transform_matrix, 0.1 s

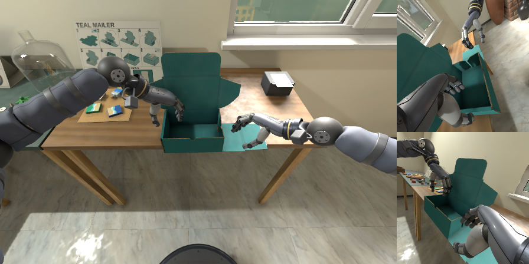R 480 -140 872, 2 56 -83, 81 47 34, 47, tips 15 16 124, 21 78 125, 4 78 125, -12 79 122, -28 81 109. L 538 103 893, 1 0 -100, -37 93 -1, 62, tips 15 -8 124, 21 -85 125, 4 -85 125, -13 -86 122, -28 -88 110. Base. Head 0 49. Camera 128 0 1299, 66 0 -75, 0 -100 0
right matrix: -0.580 0.814 0.020 0.480 0.679 0.470 0.563 -0.140 0.449 0.340 -0.826 0.872; gripper: 0.047; thumb: 0.015 0.016 0.124; index: 0.021 0.078 0.125; middle: 0.004 0.078 0.125; ring: -0.012 0.079 0.122; little: -0.028 0.081 0.109
left matrix: -0.927 -0.375 0.010 0.538 -0.375 0.927 -0.004 0.103 -0.008 -0.007 -1.000 0.893; gripper: 0.062; thumb: 0.015 -0.008 0.124; index: 0.021 -0.085 0.125; middle: 0.004 -0.085 0.125; ring: -0.013 -0.086 0.122; little: -0.028 -0.088 0.110
base: 0.000 0.000 0.000
head: 0.000 0.851

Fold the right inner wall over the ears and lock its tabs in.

right matrix: -0.457 0.886 0.074 0.469 0.706 0.311 0.636 -0.145 0.541 0.343 -0.768 0.865; index: 0.022 0.078 0.125
left matrix: -0.842 -0.539 0.012 0.539 -0.539 0.842 -0.011 0.094 -0.004 -0.016 -1.000 0.893; index: 0.020 -0.085 0.125; little: -0.028 -0.089 0.108
